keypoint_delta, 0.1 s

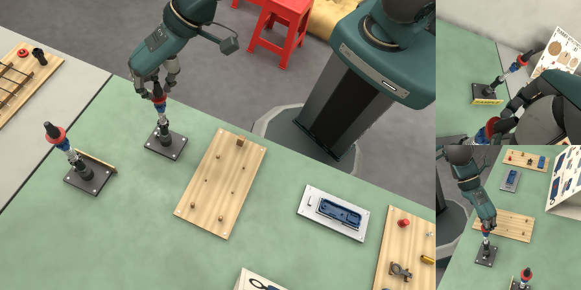R -81 495 372, 0 100 0, -92 0 -40, 12, tips 14 28 124, 18 66 125, 7 44 70. Camera 718, 6 89 46, 100 -7 0

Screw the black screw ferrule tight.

R500500500493499498506499504t488506500i512494500m500500500
